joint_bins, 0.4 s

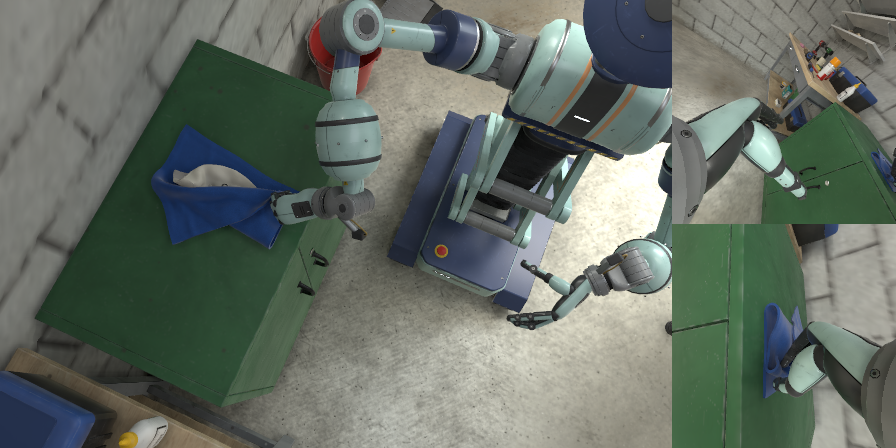R joints -39 133 24 104 71 -89 75, 494 -507 928, -41 -47 -78, 72 -69 4, 10, tips 15 29 124, 15 64 126, 6 43 74, -10 40 66. L joints 25 23 -20 134 43 -75 89, 479 27 927, 7 -93 -36, -97 -14 19, 96, tips 15 12 123, 21 -106 124, 4 -106 125, -13 -107 122. Torso joints 264. Camera 784 -255 2058, -24 -11 -96, -40 91 -1

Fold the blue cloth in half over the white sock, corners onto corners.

140 118 128 139 147 121 112 29 128 128 128 128 128 128 128 128 128 128 128 128 128 128 128 128 128 128 128 255 128 128 128 128 128 128 128 128 128 128 128 128 128
